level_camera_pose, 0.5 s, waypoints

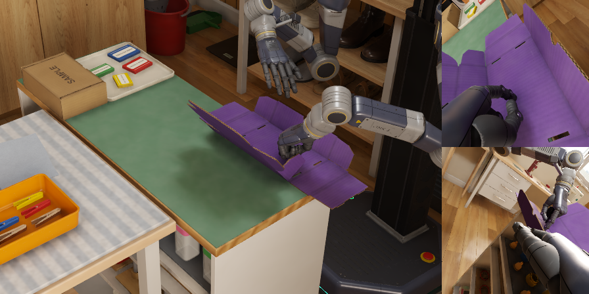R 182 1088 1761, 7 97 -23, 27 -24 -93, 22, tips 55 101 79, 27 137 105, 5 138 115, -17 138 104, -40 122 87. L 209 1097 1420, 8 99 -6, 76 -10 -64, 0, tips 33 -78 95, 29 -110 121, 6 -40 64, -10 -37 59, -22 -37 54. Base. Camera 1954, 1 59 80, 100 -1 0
R546772690507597477527476407022t500500500i500500500m500500500r500500500l500500500 L552774605508599494576490436000t500500500i500500500m500500500r500500500l500500500 B500500500

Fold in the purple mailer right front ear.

R545772690508597477527476407000t478479515i502475516m501402451r508399458l518415470 L553778604514598489576482437000i497520504l500501500
